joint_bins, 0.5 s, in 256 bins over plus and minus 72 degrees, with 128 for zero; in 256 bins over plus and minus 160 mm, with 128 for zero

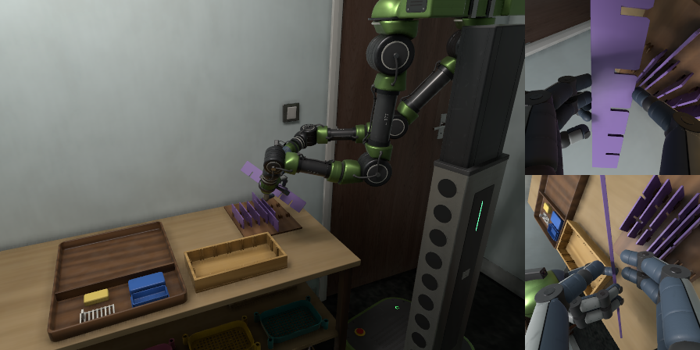R joints -48 32 56 -103 57 -108, 452 400 1014, 8 67 -74, 48 -68 -56, 20, tips 0 -19 145, 12 18 146, -12 18 146. L joints 54 -4 106 22 -89 -123, 407 417 969, 51 -64 -58, 6 69 -72, 45, tips 0 31 145, 12 -31 147, -12 -31 147. Torso joints 749. Base. Camera -676 1205 1592, 77 -51 -39, -56 -83 -2

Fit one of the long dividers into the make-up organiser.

127 132 118 132 126 121 40 128 128 128 128 128 128 128 128 128 128 128 128 128 128 128 61 128 128 128 128 128 128 128 128 128 128 128 128 128
